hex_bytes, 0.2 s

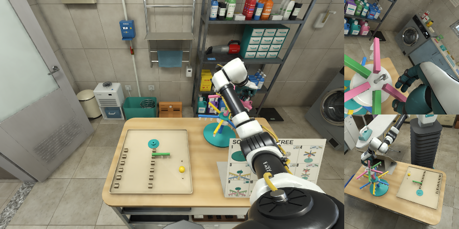R 343 455 614, 9 100 -3, 85 -6 53, 21, tips 15 28 124, 24 65 126, 7 65 126, -10 41 60, -22 40 55. Base. Head -30 42. Camera 790, 0 67 74, 100 0 0

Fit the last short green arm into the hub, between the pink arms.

7FD80F7BB800800800CA18008008007F47F48007F37FE80080580482A8087F781B800800800800800
